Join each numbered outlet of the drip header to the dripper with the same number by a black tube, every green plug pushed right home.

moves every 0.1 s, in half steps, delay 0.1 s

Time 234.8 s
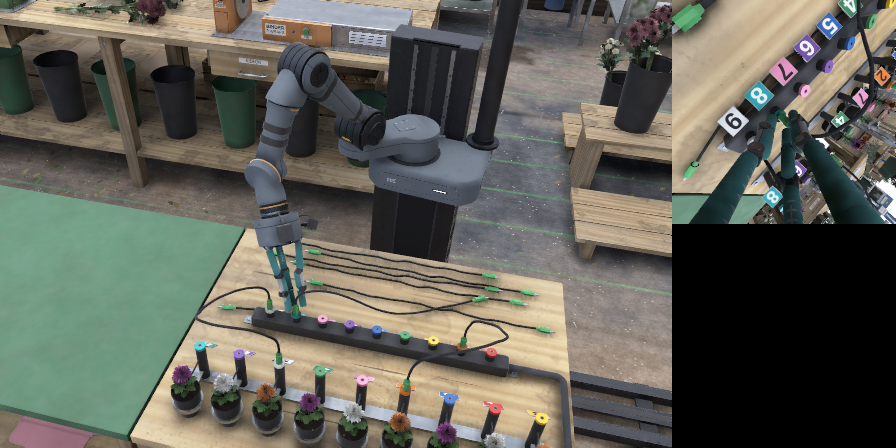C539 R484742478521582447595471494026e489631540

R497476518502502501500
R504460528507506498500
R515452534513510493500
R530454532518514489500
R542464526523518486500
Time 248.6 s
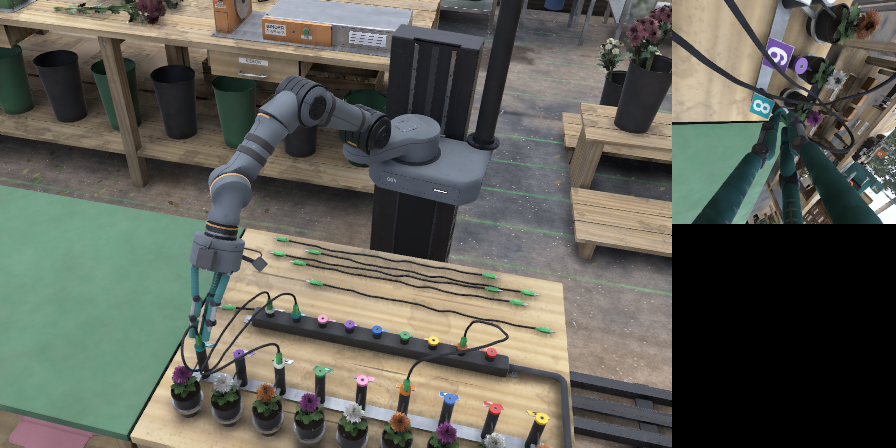C539 R440729445480582447577480439015e487642525

R505564510513502493500
R505566510
R505562506515500492500
hold
R505558506513500493500
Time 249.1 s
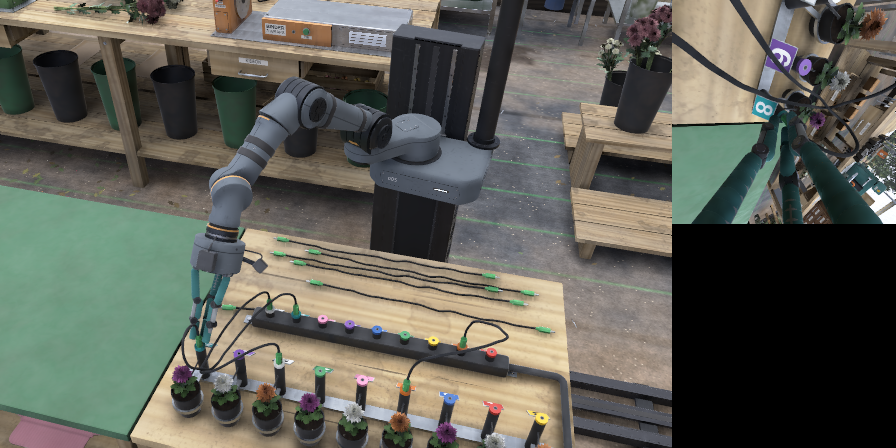C539 R440731445480583448577480439015e486644524

R503542505508500496500
R501524503505500497500
R498508499503500499500
R499496497497500501500
R497492497
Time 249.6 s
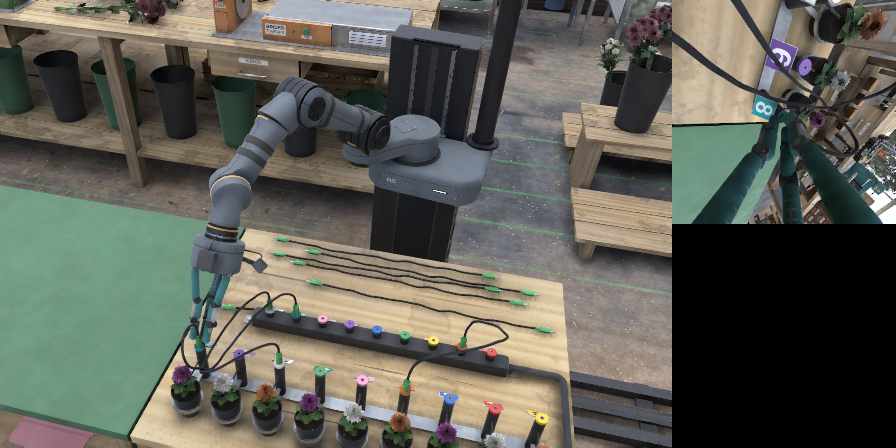C539 R440731445480582447577479439015e487643525

hold
hold
R499496497499500502511
R499498497
R499500497
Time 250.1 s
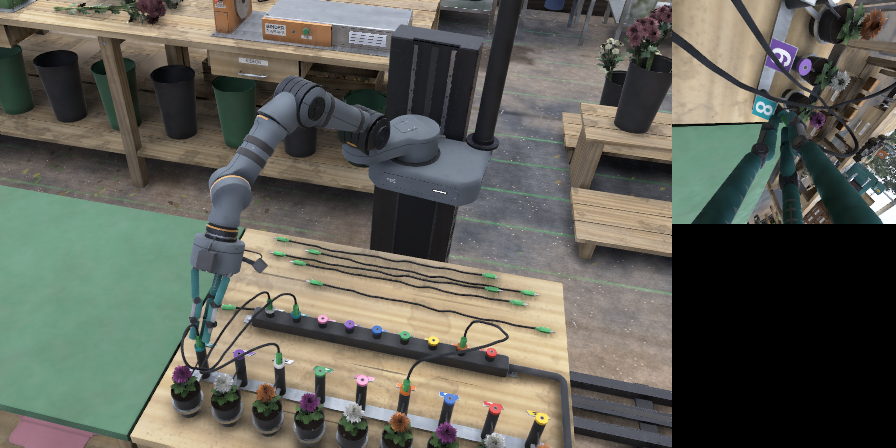C539 R440731445480582447577480439018e487642525

R499500502
R503490509
R507476517e504482522
R511458526
R513444540
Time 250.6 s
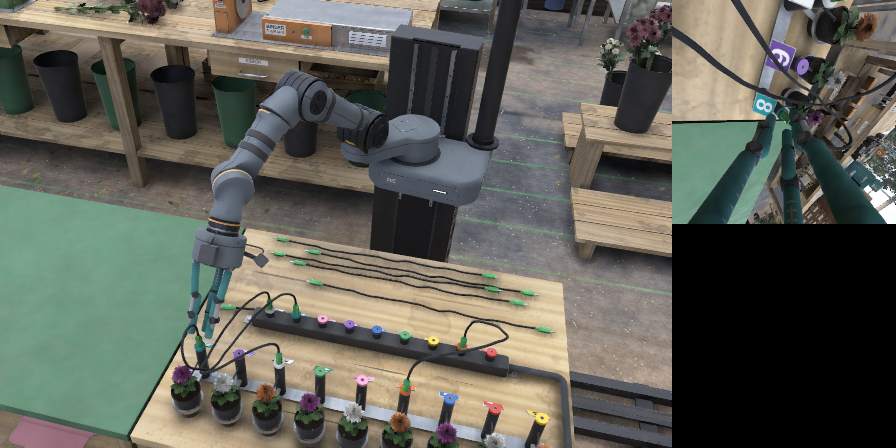C539 R441727447479582447577480439026e488640528

R519430548
R526422552504498499500
R531428556511492504500
R538442554519486508500
R542460547524484512500
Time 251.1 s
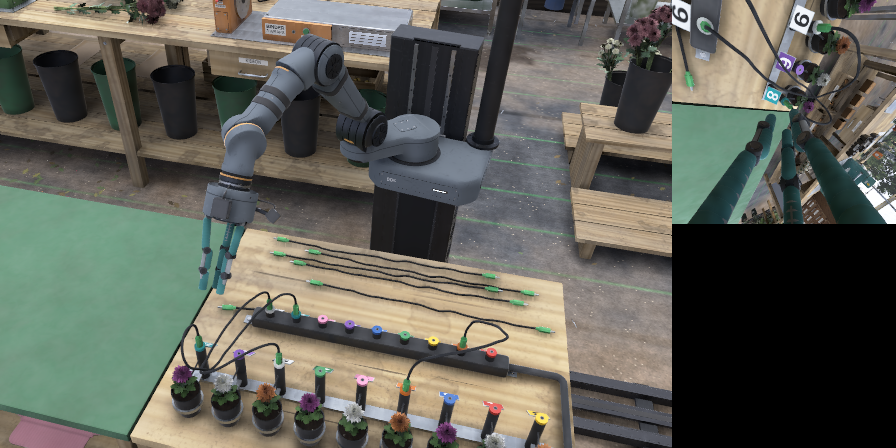C539 R448707462479584451581486442026e498624542

R544474541527482513500
R544486535529480513500
R540492531529478515500
R539494529529478515500
R542496528529480515500
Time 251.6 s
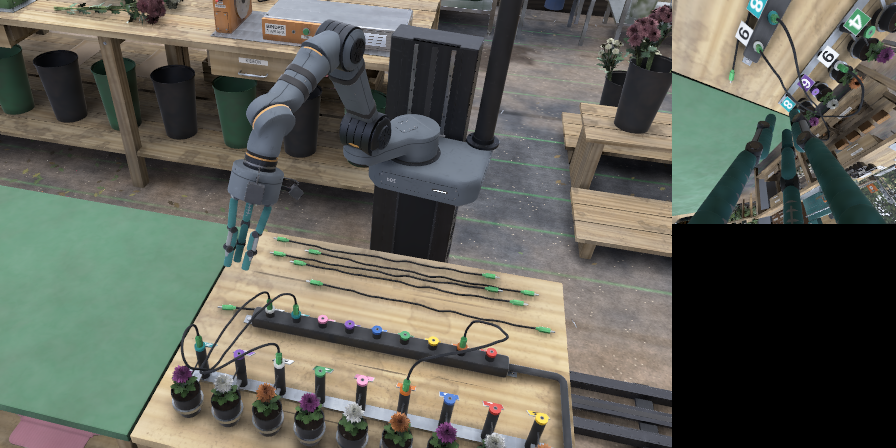C539 R458703471476591466590507456026e507619544

R542496528529480515500
R542498526529480513500
R542500526529478513500
R542502526529478515500
R542504526527480515500
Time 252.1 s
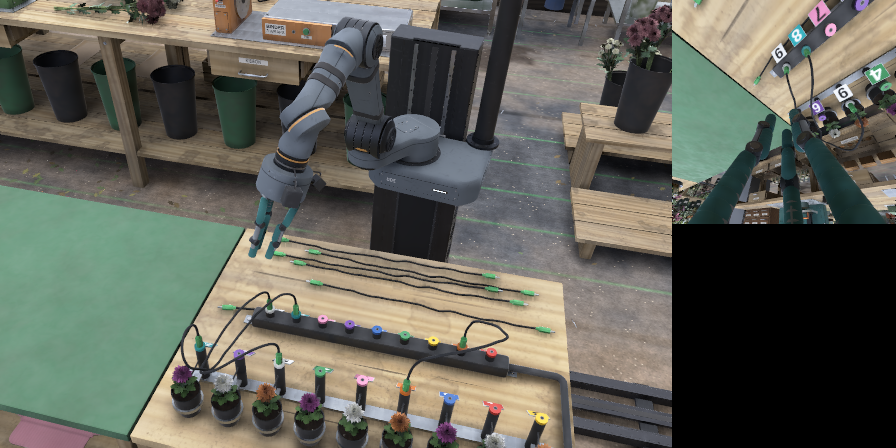C539 R469702478468593484594528479026e516617542

R542506528527480515500
R542510528529480515500
R542512526529480515500
R542514526529480515500
R542518526527480515500
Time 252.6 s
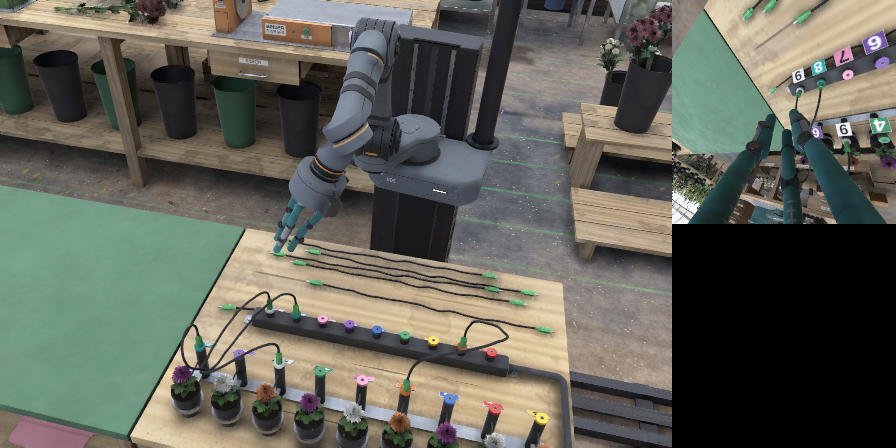C539 R481704485456590499590544506026e525616540

R542522526527480515500
R544526526527480513500
R544532526527480513500
R544536526527480515500
R544542526527480515500
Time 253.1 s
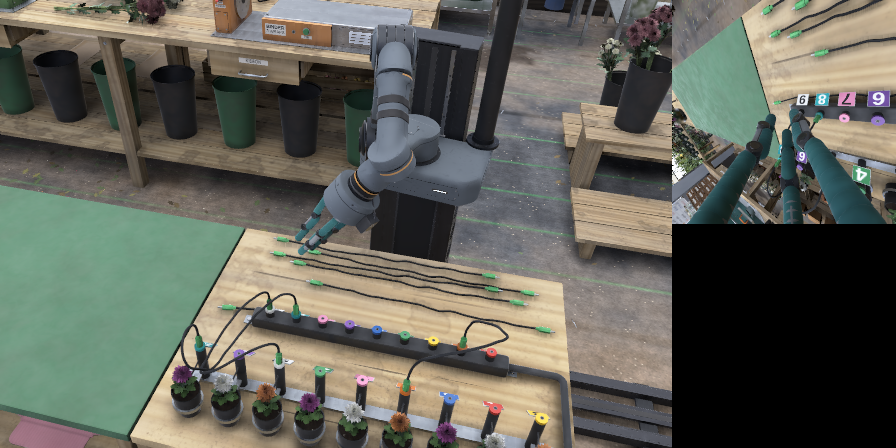C539 R494712493442580512578551537026e536617532

R546550527527480515500
R546558527527480513500
R546566527526480512500
R544574528526480512500
R544580528526480512500
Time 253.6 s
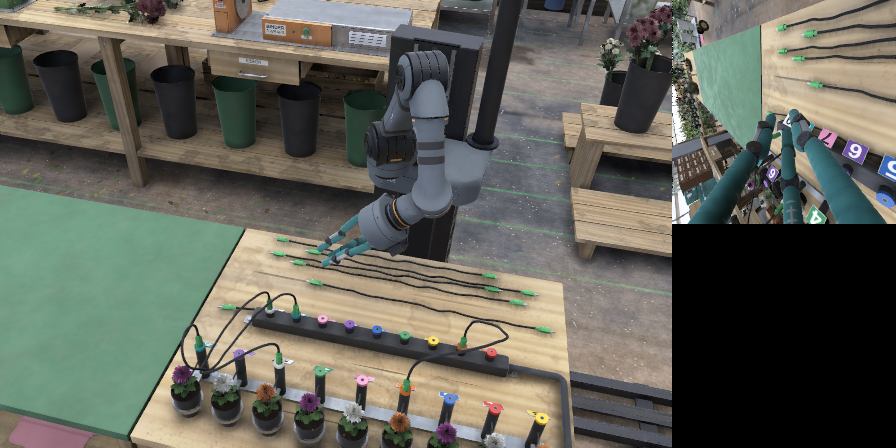C539 R505727500430569518563549561026e547623518

R533578527522484511500
R521574525519486508500
R509564524513490504500
R502552520508494500500
R500538513504496499500
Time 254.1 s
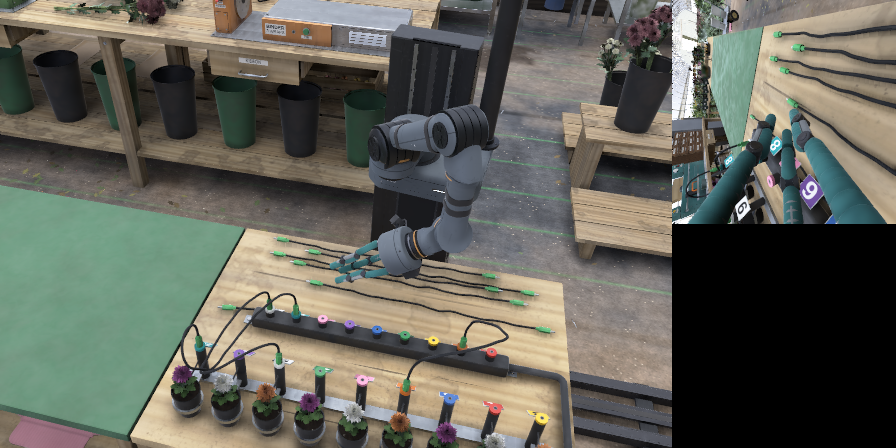C539 R511747508421558519549542576026e566646499

R497524510504498499500
R499512504
hold
hold
hold
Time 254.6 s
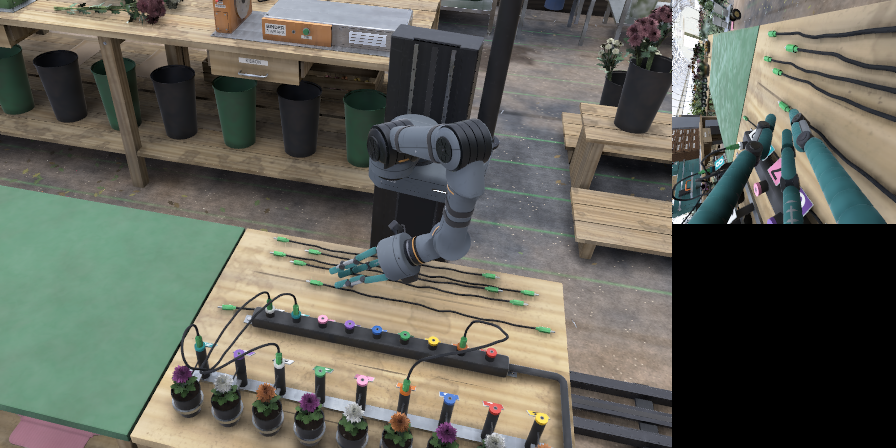C539 R511751509420558519548541578026e568649497

R486504506
R469508511
R457512516500502500500
R455516517500504500500
R462518513
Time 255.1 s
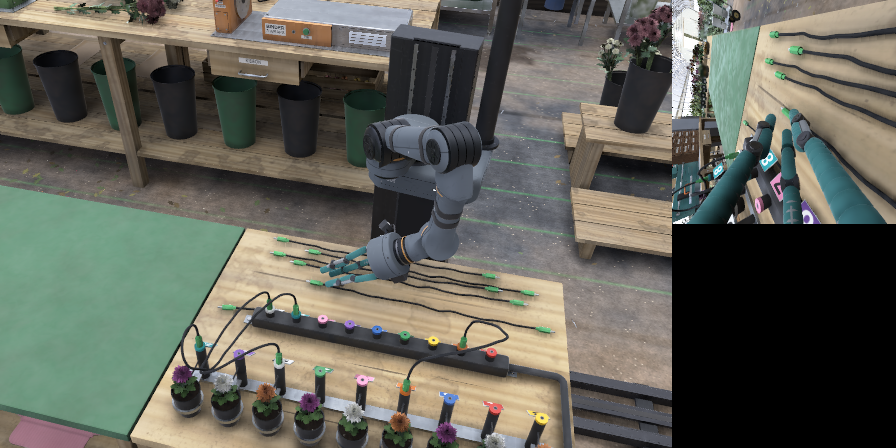C539 R504753511421558520549540577026e563651497

R472520508
R482522505
R489520503498500499500
R493512502
R496506501500500500490
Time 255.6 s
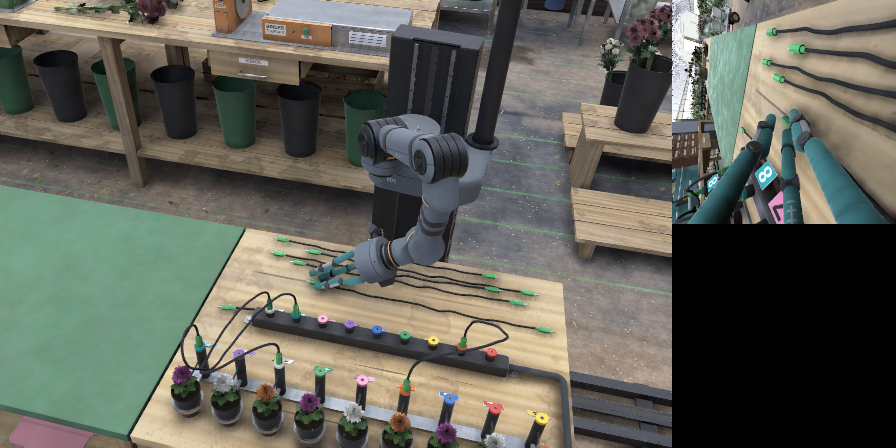C539 R498757513421557521550541576026e557656495

R496506501500500500490
R496506501501500498490
R496504501500500500481
hold
hold
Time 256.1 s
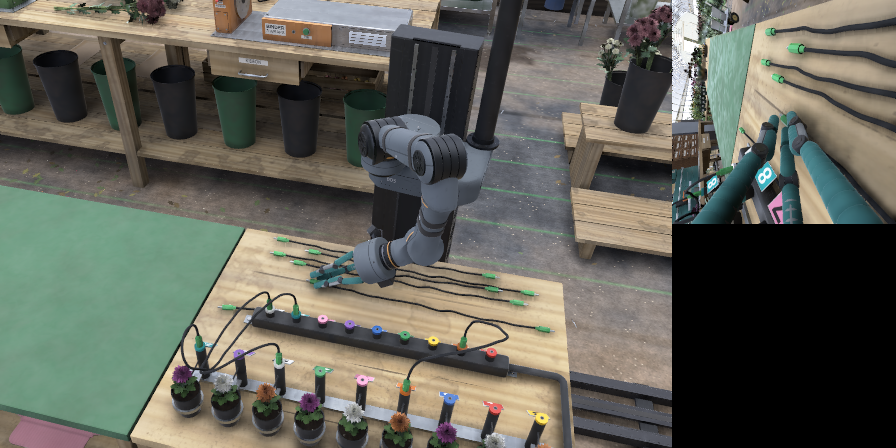C539 R498758513421557521550541576016e557656495

hold
hold
hold
hold
R495488494500498494500
